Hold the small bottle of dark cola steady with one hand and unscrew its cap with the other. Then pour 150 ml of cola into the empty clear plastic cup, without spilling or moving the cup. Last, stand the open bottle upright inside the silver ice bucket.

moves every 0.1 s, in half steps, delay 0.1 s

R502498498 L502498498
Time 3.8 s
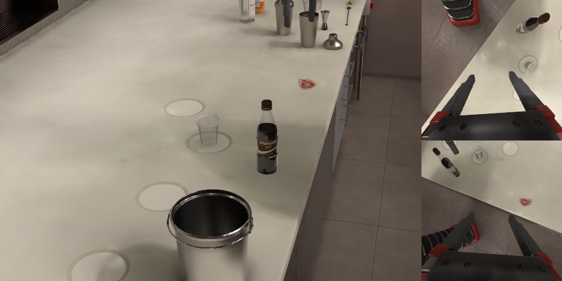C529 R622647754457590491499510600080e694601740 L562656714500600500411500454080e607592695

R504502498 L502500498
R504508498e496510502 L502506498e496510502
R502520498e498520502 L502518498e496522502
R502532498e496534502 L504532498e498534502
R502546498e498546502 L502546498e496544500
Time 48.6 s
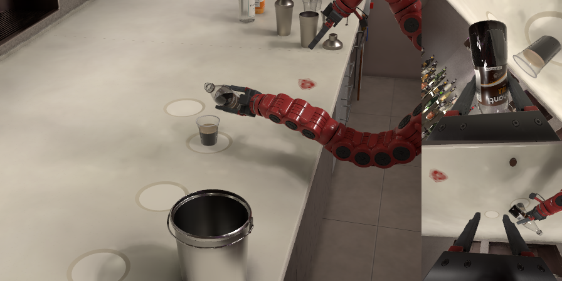C529 R576681732448582523460500408053e646651693 L498714710425511565466578447059e591729650

L475464372478482515500e489492443
L469476373476480515500
L461486372473478513500
L457492370474476515500
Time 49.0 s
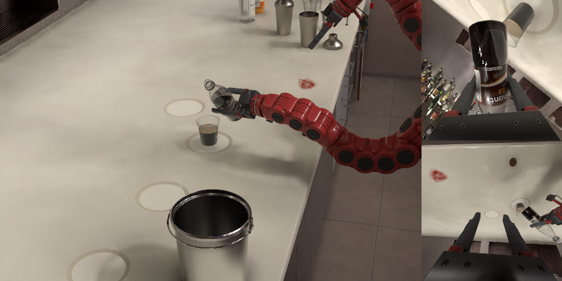C529 R576681732447582523460500408053e646651693 L494708692419513557465568435059e590727640

L453500373473476513500
L453506371471474513500
L453510371471474511500
L455512370471474509500
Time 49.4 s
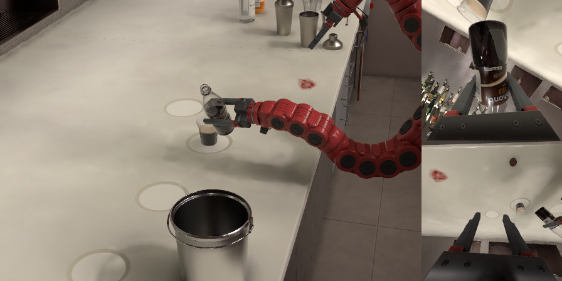C529 R576681732447582523460500408053e646651693 L487709672412514544470554422059e588727631

L459514372471474507500
L461516370471474507500
L463520369470474505500
L464522367470474505500
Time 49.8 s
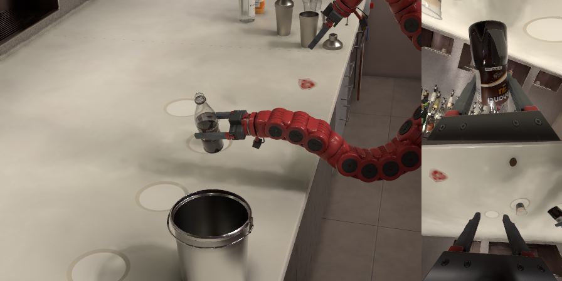C529 R576681732447582523460500408053e646651693 L480711652406516529479540411059e586726623

L466524367472474503500
L469524369472474503500
L471524369472474501500
L471524369474474501500
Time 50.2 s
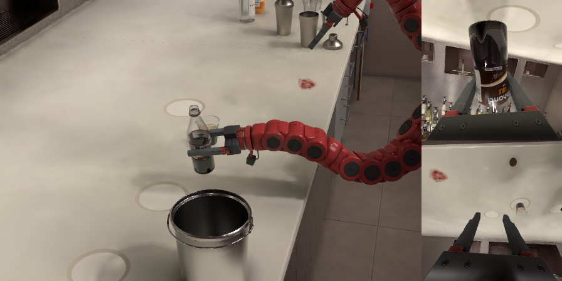C529 R576681732447582523460500408053e646651693 L474715632402516514490525404059e585726616

L473524368474474499500
L473522370476476499500
L478526380478478499500
L481530393480480500500
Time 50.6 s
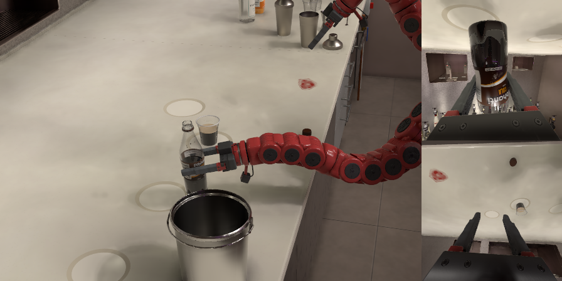C529 R576681732447582523460500408053e646651693 L469720612402517499503511401059e584725611

L488540419486484498500
L493540442490488499500
L498540468
L502532486
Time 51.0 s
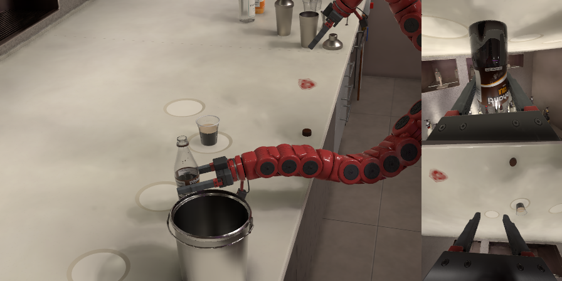C529 R576681732447582523460500408053e646651693 L466726596402517488513501401059e582725608

L504522496
L504516498498500500521
hold
hold
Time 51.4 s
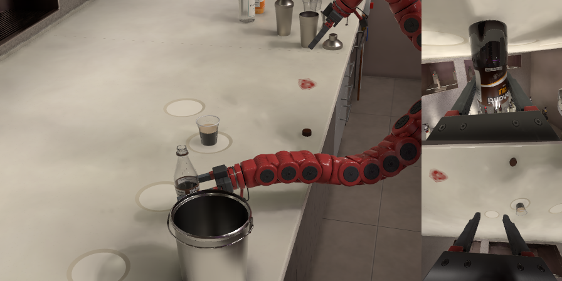C529 R576681732447582523460500408053e646651693 L466730595402517487513500401059e582726609

L504498500
hold
L502500500
hold
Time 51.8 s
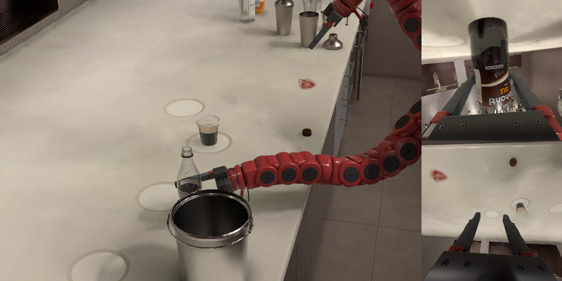C529 R576681732447582523460500408053e646651693 L466730595402517487513500401080e582726609

hold
hold
hold
hold
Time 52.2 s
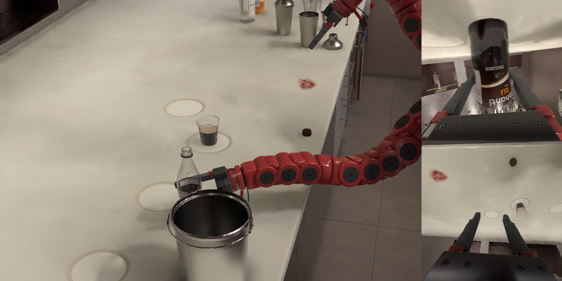C529 R576681732447582523460500408053e646651693 L466730595402517487513500401080e582726609

hold
L500498500
hold
hold
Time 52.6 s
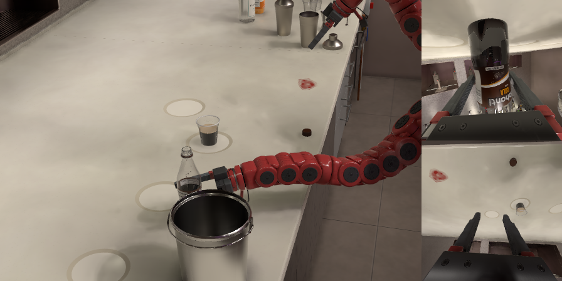C529 R576681732447582523460500408053e646651693 L466731595402517487513500401080e582726609

hold
hold
L504486500502500498500
L506474499502500496500
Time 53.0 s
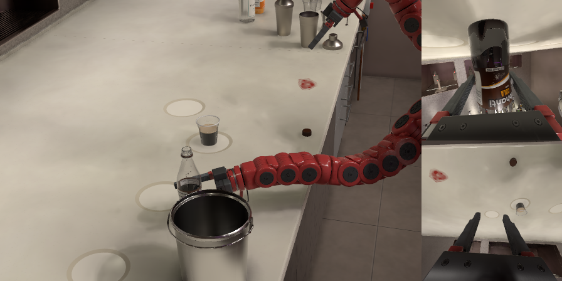C529 R576681732447582523460500408053e646651693 L465731595402517487513500401080e582726609

L506452499501500490500
L508436499502500486495
L508420501502500480500
L508410501503500475495
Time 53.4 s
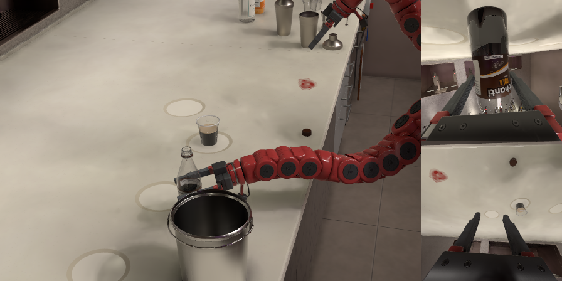C529 R576681732447582523460500408053e646651693 L466726595403521487513500401079e581723608

L508410501504500469495
L512416499504500465500
L514420500506500461495
L514424500506500461500
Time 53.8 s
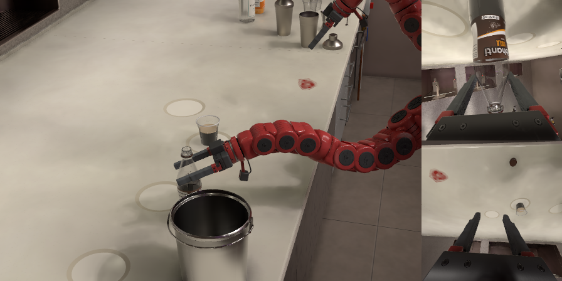C529 R576681732447582523460500408053e646651693 L467712596408536487513500401065e575706608

L514438500504500465495
L512452503503500473500
L510470501502500482495
hold
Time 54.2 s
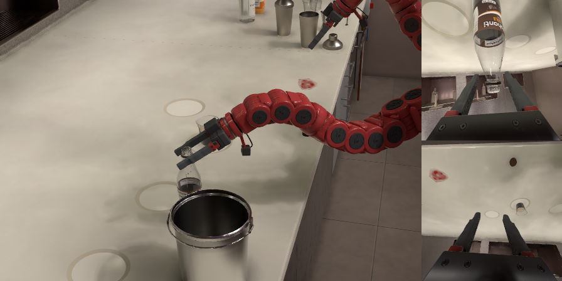C529 R576681732447582523460500408053e646651693 L468703596414550488513500401060e570693609

hold
hold
hold
hold
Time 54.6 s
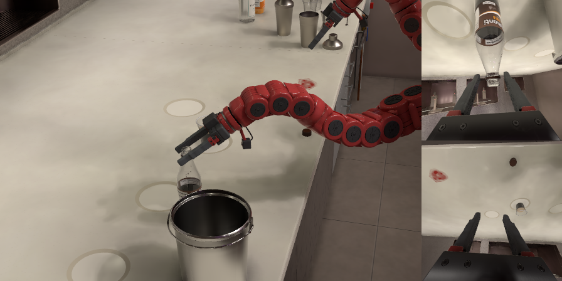C529 R576681732447582523460500408053e646651693 L469702596417555489513500401055e569689610

L502496500500500500497
hold
L502496500500500502497
L504496500500500502497
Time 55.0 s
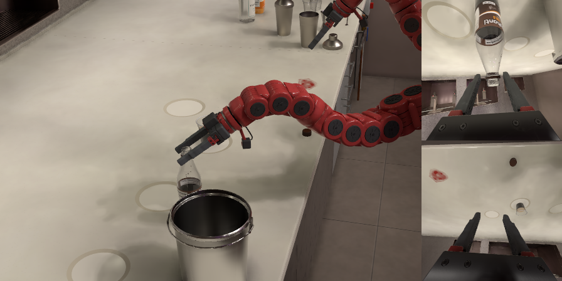C529 R576681732447582523460500408053e646651693 L469702596417555489513500401052e568689610

L504496500500500502497
L504496498500500500497
L504496498500500500497
L502496498500500500497
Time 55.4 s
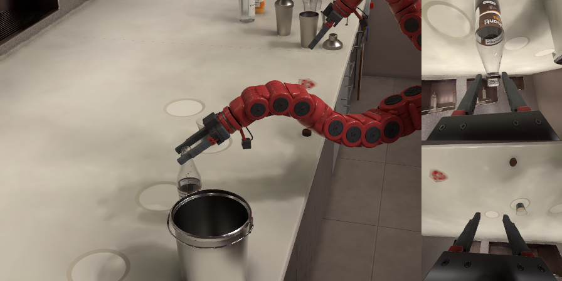C529 R576681732447582523460500408053e646651693 L469702596417554489513500401046e569689610

L502496500500500500497
L502496500500500500497
L504496500500500500497
L504496500500500500497
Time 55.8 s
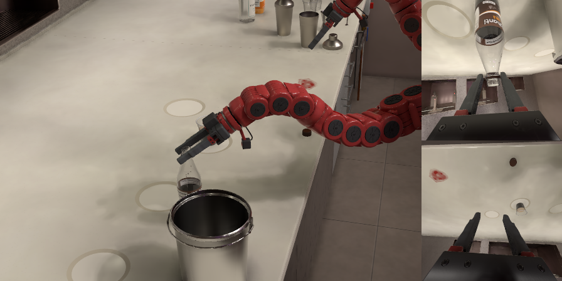C529 R576681732447582523460500408053e646651693 L469702596417554489513500401040e569689610

L504496500500500500497
L502496500500500500497
L502496500500500500497
L502496500500500500497
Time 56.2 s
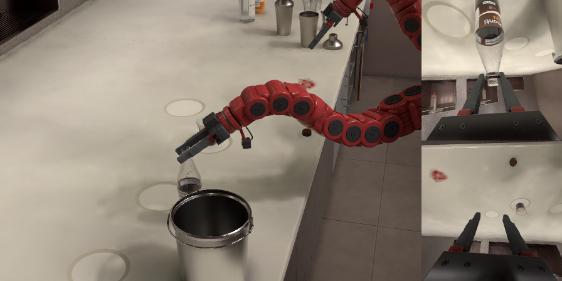C529 R576681732447582523460500408053e646651693 L469701596417555489513500401034e569689610

L504496500500500500497
L504496500500500500497
L504498498500500502497
L502498498500500502497
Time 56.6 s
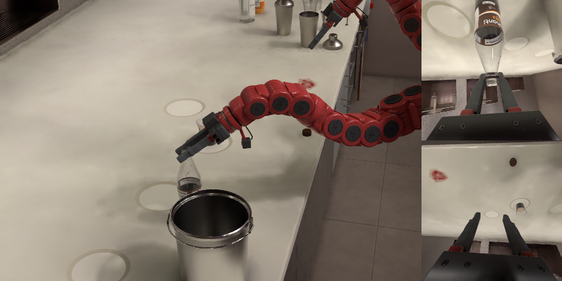C529 R576681732447582523460500408053e646651693 L469701596417555489513500401028e569689610

L502498498500500500497
L502498500
L502490500500500500497
L504478500
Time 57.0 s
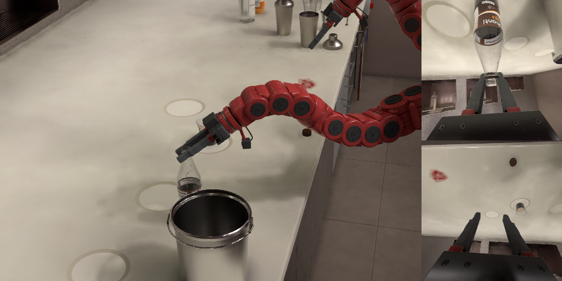C529 R576681732447582523460500408053e646651693 L469701596417554489513500401026e569689610

L504464500
L504448500
L506450499
L506462499
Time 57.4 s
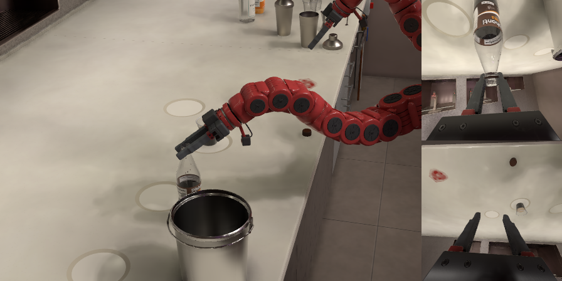C529 R576681732448582523460500408053e646651693 L469698596417554488513499401026e568686610

hold
L504488500502500500497
hold
hold
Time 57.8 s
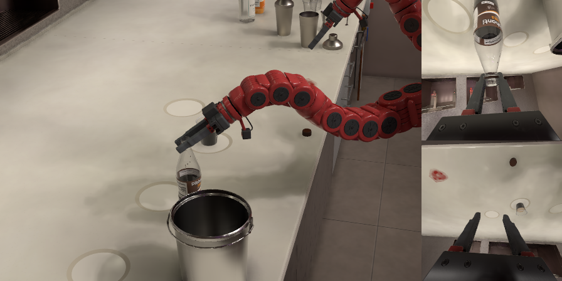C529 R576681732447582523460500408053e646651693 L469694596417554489513500401026e568683611

hold
hold
hold
hold
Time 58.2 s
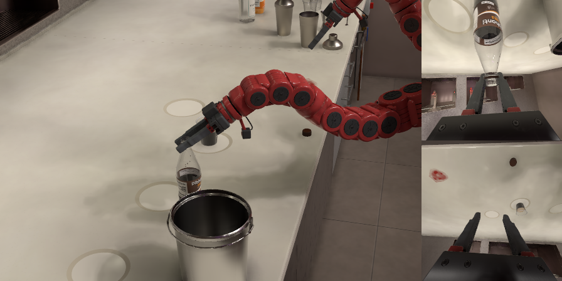C529 R576681732447582523460500408053e646651693 L469694596417555489513500401026e568683611

hold
L505484495
L509472491500498500500
L512448482500496500500
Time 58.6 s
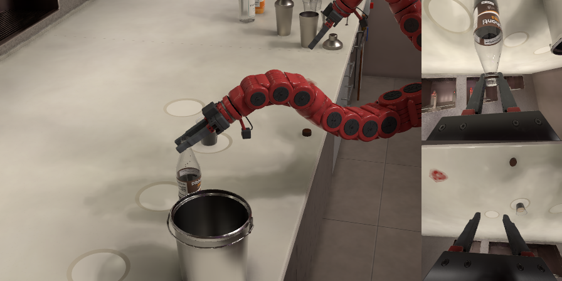C529 R576681732447582523460500408053e646651693 L469694596417555489513500401026e568683611

L517428476500494500500
L523406469498490502500
L528390463498490502500
L531378458500488502500
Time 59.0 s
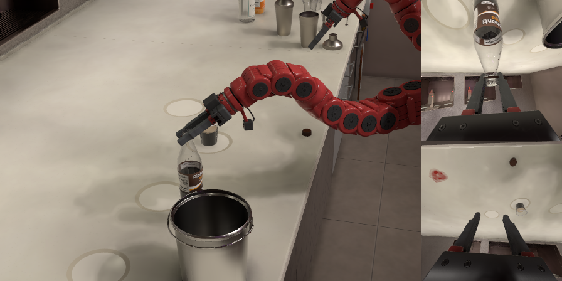C529 R576681732447582523460500408053e646651693 L471686593417555487516500401026e567677610

L535376454500488500500
L537376453500488500500
L537376453500488500500
L538382449500488500500
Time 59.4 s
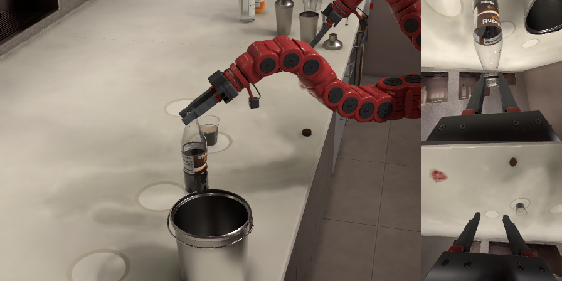C529 R576681732447582523460500408053e646651693 L475668586418554482522500402026e567662611

L539390441500488500500e506406481
L542402427500486500500e508422467
L542422413500486500500e508444445
L542444396500486500500e510460432
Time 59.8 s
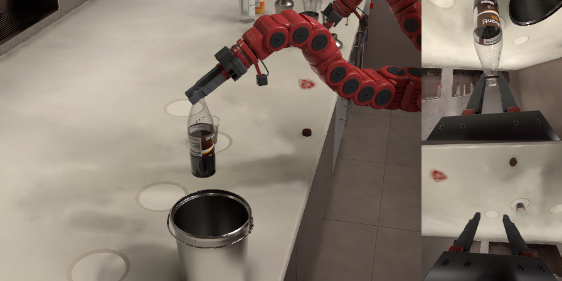C529 R576681732447582523460500408053e646651693 L480651578420554476528500404026e569647609

L541468386500486500500e514480430
L538488379500486500500e513492420
L534500377500486500500e515504424
L528504382500486500500e513502426
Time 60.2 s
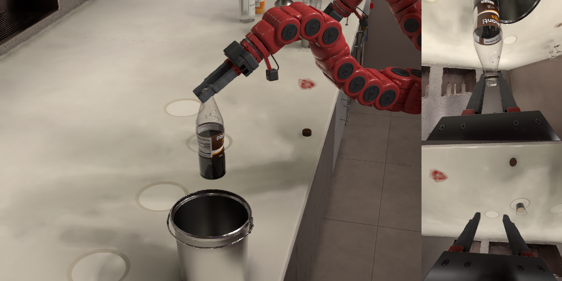C529 R576681732447582523460500408053e646651693 L486645562422554470535500406026e571642599

L524506395500488500500e512502432
L519502417
L515498440500494502500
L510496467
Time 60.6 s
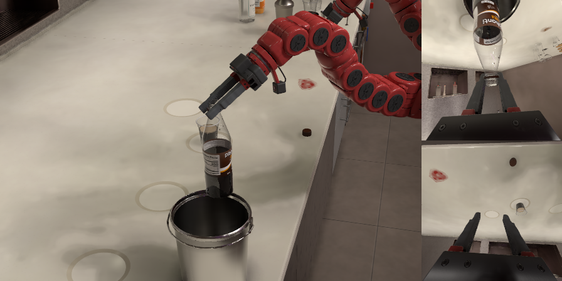C529 R576681732447582523460500408053e646651693 L490646545424555465542500409026e573642587

hold
hold
hold
L504504498
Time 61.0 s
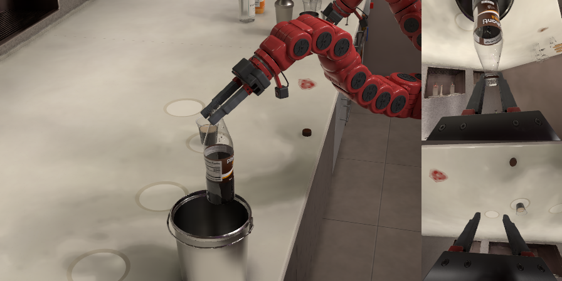C529 R576681732447582523460500408053e646651693 L490646541424554464543500410026e574642585

L504516498
L504540498
L504560498
L504584498
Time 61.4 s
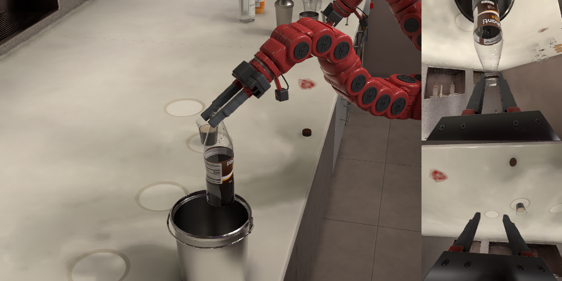C529 R576681732447582523460500408053e646651693 L490649541424554464543500410026e573645585

L504598496
L504610498
L504614498
L504614498
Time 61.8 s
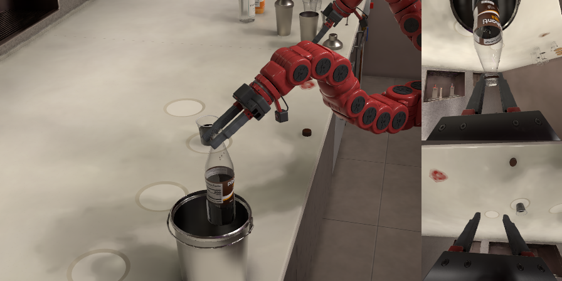C529 R576681732447582523460500408053e646651693 L490663540424554464543500410026e573660583

L504616498
L504610498500500500500
L504610498
L504602498
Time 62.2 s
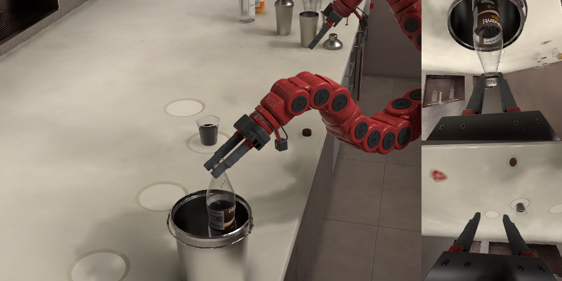C529 R576681732447582523460500408053e646651693 L490681540424554464543500410026e576677581

L504588498
L504566500
L506546499
L504526500
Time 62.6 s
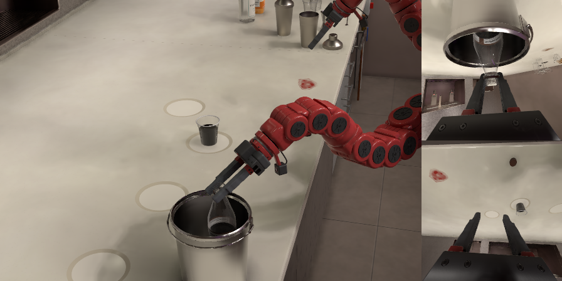C529 R576681732447582523460500408053e646651693 L490697540424554464543500410026e579690580

L504516500500500500534
hold
hold
hold
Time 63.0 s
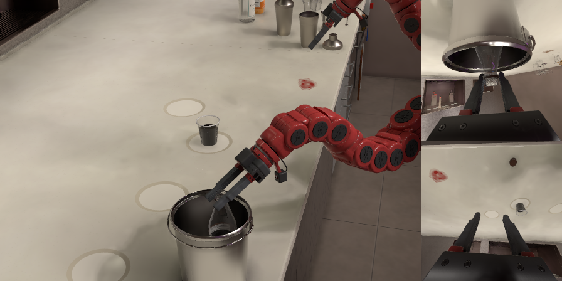C529 R576681732447582523460500408053e646651693 L490700540424554463543500410038e579693580

hold
hold
hold
hold
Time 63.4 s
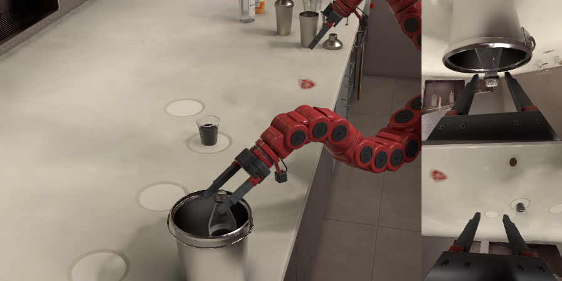C529 R576681732447582523460500408053e646651693 L490701540424554463543500410060e579693580

L508492501
L512486503500500500503
L521472508
L527460511500500500506
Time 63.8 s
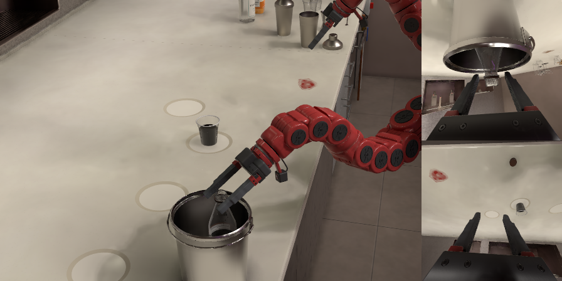C529 R576681732447582523460500408053e646651693 L491700540424554463543500410060e580693580

L538442516
L548426518500500500504
L559412523
Re498500500 L563404525e507450495
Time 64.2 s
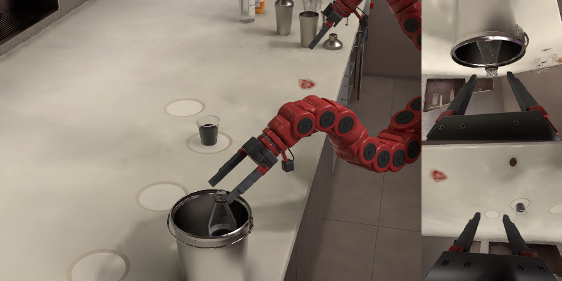C529 R576681732447582523460500408053e646651693 L496693543424554463543499410070e582690580

L561406525
L555416522
L542432517
L533450510
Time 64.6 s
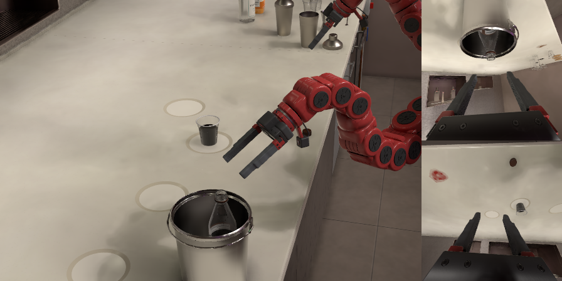C529 R576681732447582523460500408053e646651693 L505679547424553463543499410070e583683579

L521468506
hold
L506490501
hold
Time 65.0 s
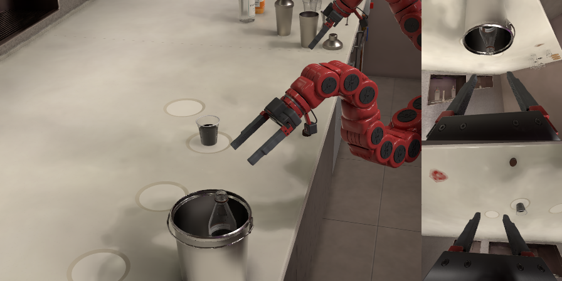C529 R576681732447582523460500408053e646651693 L508674549424554463543499410070e584679579

hold
hold
L496508496500500500497
L487522491
